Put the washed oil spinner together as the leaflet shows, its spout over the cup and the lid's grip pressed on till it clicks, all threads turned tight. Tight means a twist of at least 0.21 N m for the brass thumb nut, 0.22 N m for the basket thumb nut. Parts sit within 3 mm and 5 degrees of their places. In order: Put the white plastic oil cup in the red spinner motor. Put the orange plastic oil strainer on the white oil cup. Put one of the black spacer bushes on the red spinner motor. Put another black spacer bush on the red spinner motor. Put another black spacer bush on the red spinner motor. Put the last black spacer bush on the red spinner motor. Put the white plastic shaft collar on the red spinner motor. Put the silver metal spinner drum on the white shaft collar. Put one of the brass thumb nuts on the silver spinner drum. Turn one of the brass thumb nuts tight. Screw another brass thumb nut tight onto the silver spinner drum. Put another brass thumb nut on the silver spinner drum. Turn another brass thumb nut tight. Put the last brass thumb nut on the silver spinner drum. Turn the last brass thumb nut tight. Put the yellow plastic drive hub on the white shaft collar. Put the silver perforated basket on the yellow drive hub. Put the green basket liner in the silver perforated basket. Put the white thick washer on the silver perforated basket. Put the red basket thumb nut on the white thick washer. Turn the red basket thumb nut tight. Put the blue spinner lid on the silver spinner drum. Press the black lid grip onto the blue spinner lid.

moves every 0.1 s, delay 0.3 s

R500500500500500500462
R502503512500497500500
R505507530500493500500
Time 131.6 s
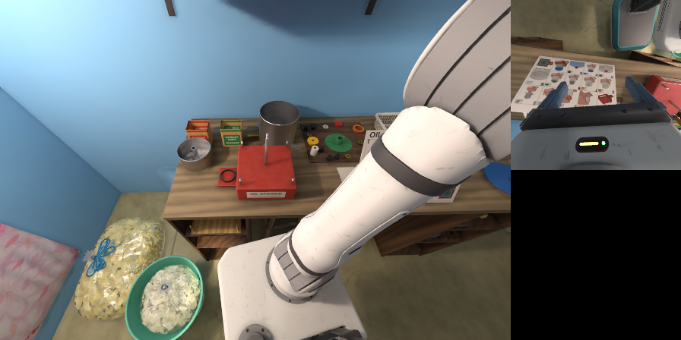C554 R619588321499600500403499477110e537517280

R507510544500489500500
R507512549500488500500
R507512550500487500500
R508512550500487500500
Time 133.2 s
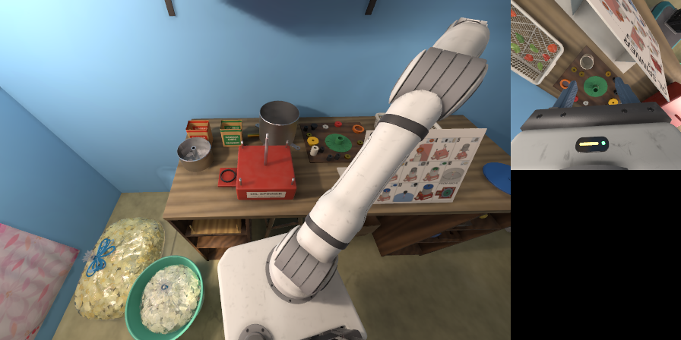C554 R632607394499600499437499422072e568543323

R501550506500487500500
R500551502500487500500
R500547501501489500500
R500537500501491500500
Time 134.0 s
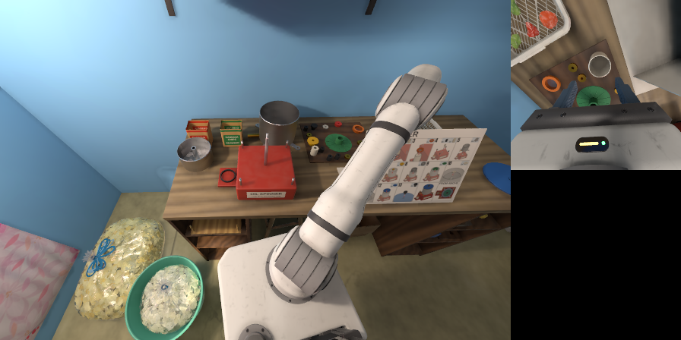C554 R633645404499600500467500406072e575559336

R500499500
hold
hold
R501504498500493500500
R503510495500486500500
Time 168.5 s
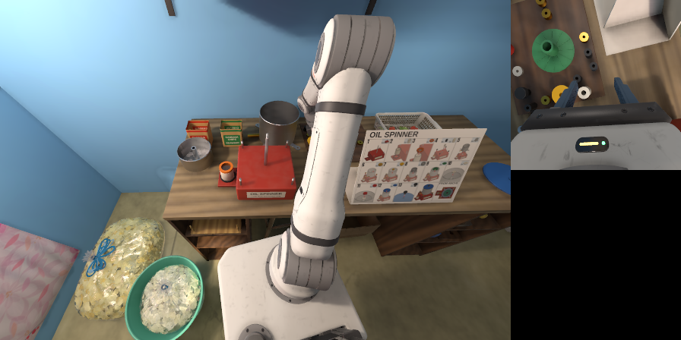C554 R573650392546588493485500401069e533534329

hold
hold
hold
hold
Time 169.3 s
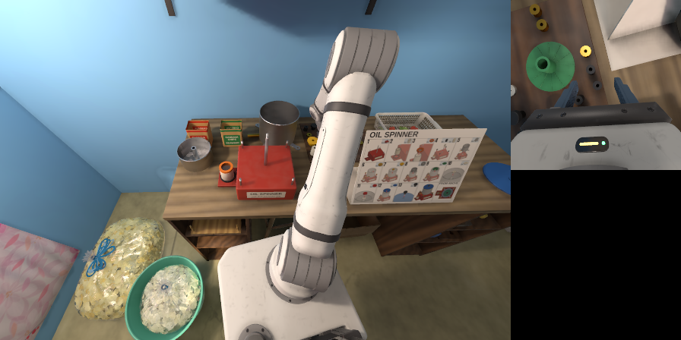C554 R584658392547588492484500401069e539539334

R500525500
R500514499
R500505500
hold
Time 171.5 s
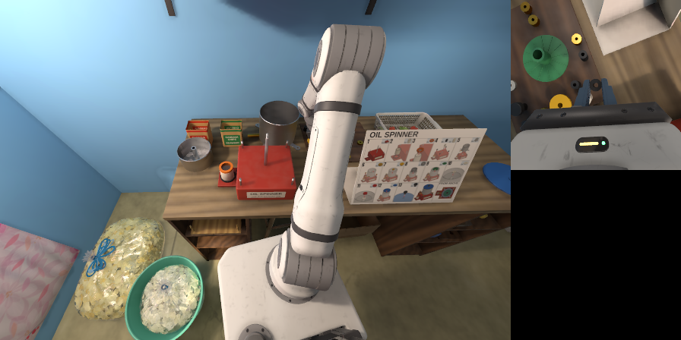C554 R570653391546588486470500405021e533538334

R452474500500513501500
R452474500500513501500
R452476500500513500500
R456483500500511500500
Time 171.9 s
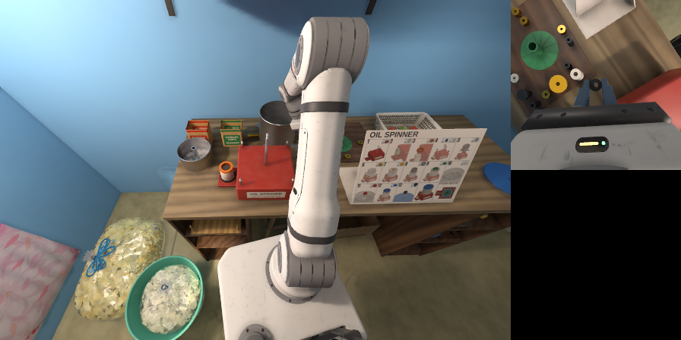C554 R550642392543587477453500412021e524534331

R464494500500509501500
R477502500500507501500
R490503501
hold
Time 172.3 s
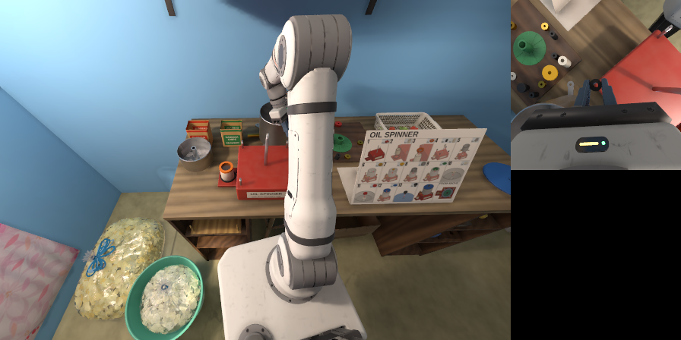C554 R530633392538588471438500421021e516533330

hold
hold
hold
hold
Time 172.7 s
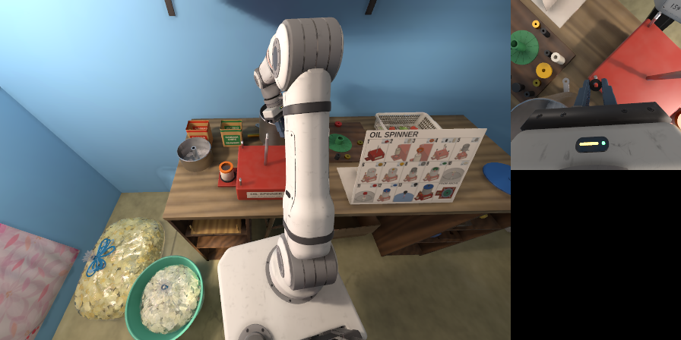C554 R526634393536588469435500424021e514535331

hold
R507502494
R512506490499500500500
R510508492
R503509498
R500509500
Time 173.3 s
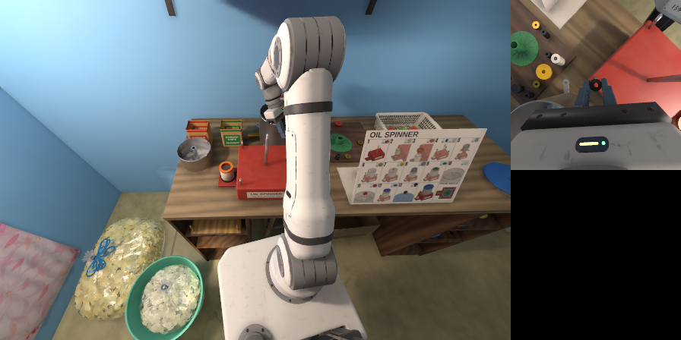C554 R528634391536588469435500424021e515534330

R500510500
R500514500
R500519500
R500521500
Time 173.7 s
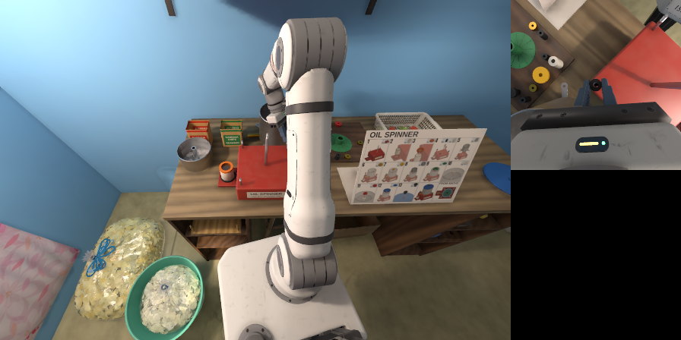C554 R529638390536588468435499424021e516535331

R500519500
R500512500
hold
hold
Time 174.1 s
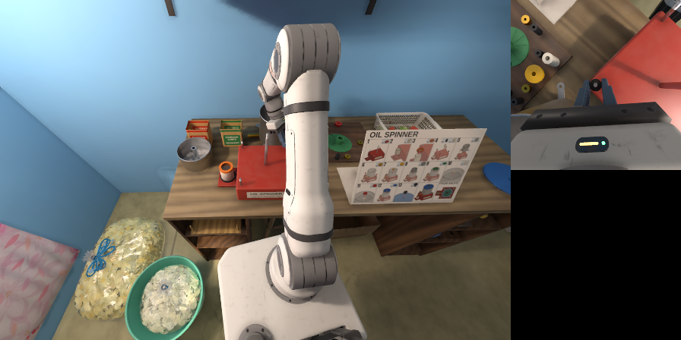C554 R529646390536588468435499424021e515537335

R500502500500500501517
hold
hold
hold
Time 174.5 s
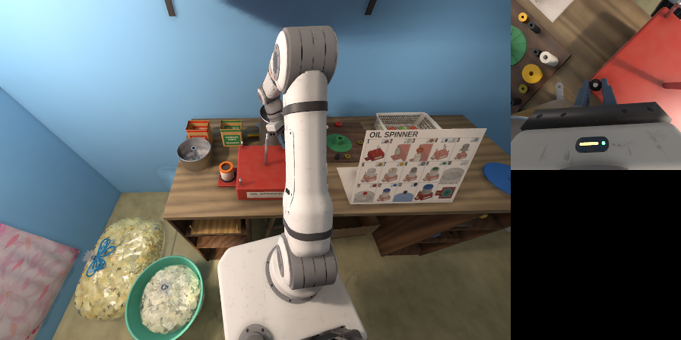C554 R529648390536588468435499424021e515538336

hold
hold
R500489500
R500471500
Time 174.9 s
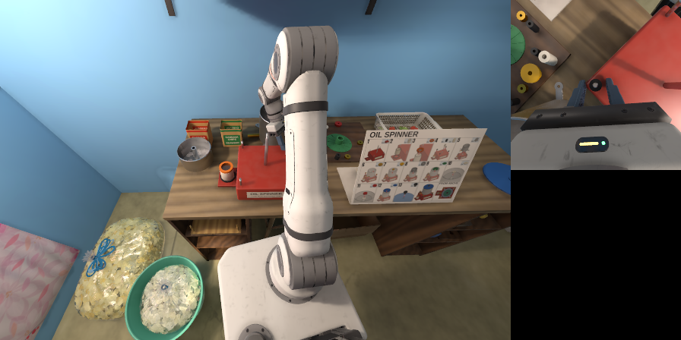C554 R529648390536588468435499424038e515538336

R509465501500499499500
R524473502500497499500
R538489505500497500500
R546504506500496500500
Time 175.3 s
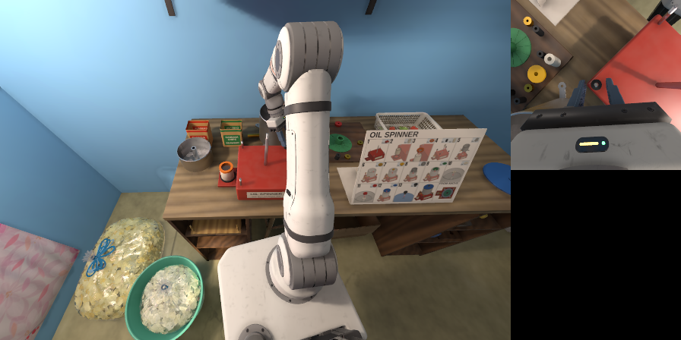C554 R530641390536588468435499424038e515536333

R548514507500496500500
R548518506500496499500
R549517505500496499500
R549516504500496499500
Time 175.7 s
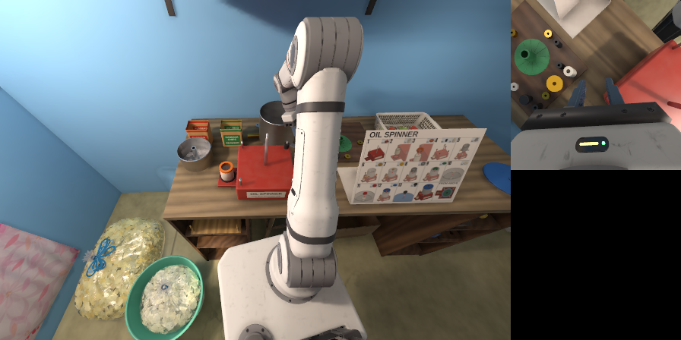C554 R546638392537588470439499421038e521534331

R549515503501495500500
R549515501501495500500
R549514500500496499500
R548515500500496499500
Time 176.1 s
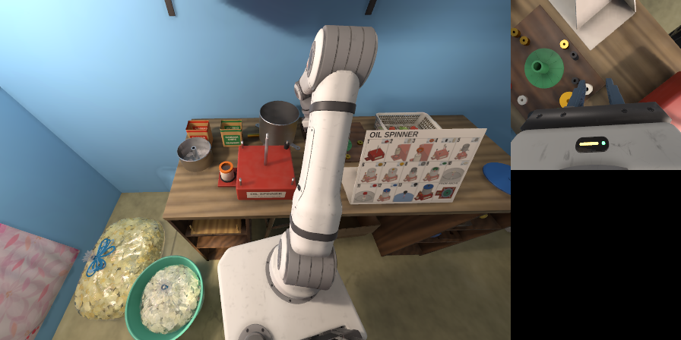C554 R567645394539588472444499417038e531538335

R541518500500496499500
R529520499501497500500
R515517499501498500500
R506508500
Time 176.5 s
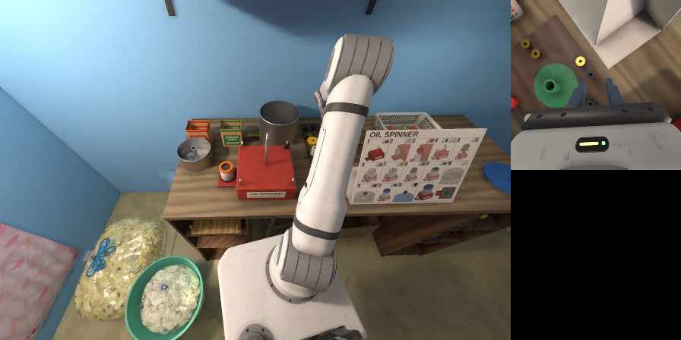C554 R588652393541588475449499414038e541542338

hold
hold
hold
hold
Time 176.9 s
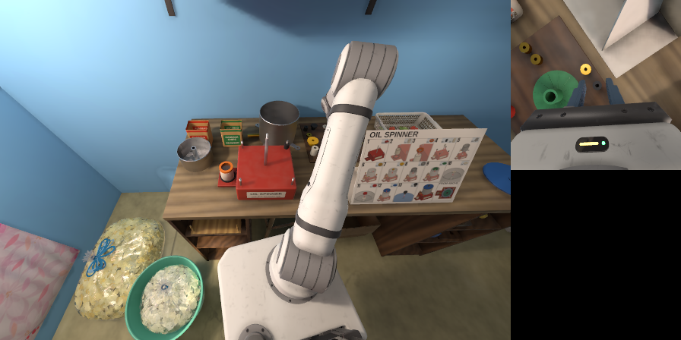C554 R594658393542588477451500413038e546546340

R499514499
R499528499
R499532499
R499525500
R500514500
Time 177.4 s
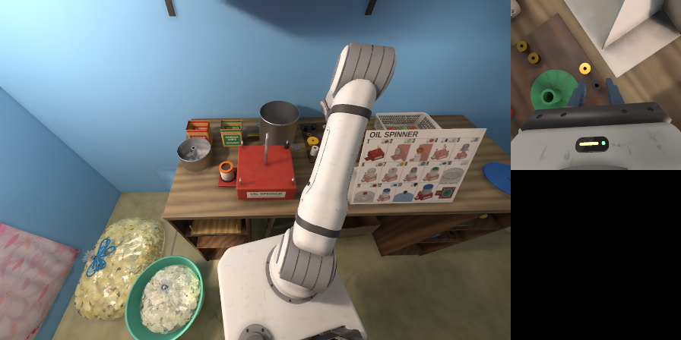C554 R594662393542588477451500413038e546546341

hold
hold
R500499499
hold
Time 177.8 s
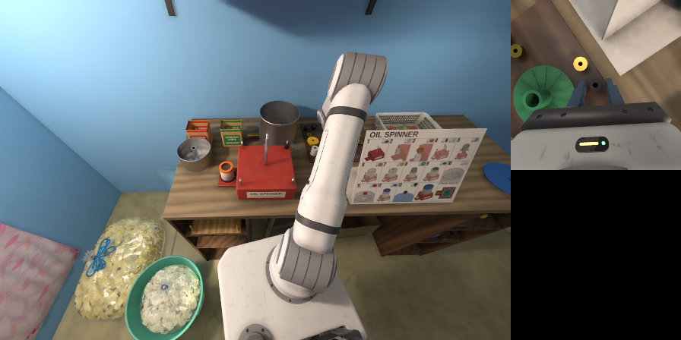C554 R594671393542588477451500413038e547552345

hold
R500499500500500500478
hold
hold
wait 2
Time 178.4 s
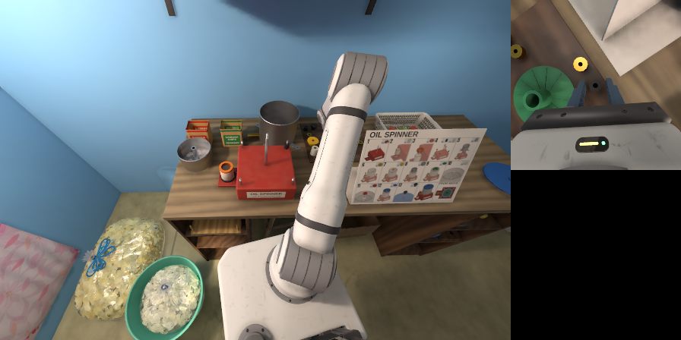C554 R594670393542588477451500413038e547552345

hold
R500491500
R500476500500500500494
R499460499500499500500
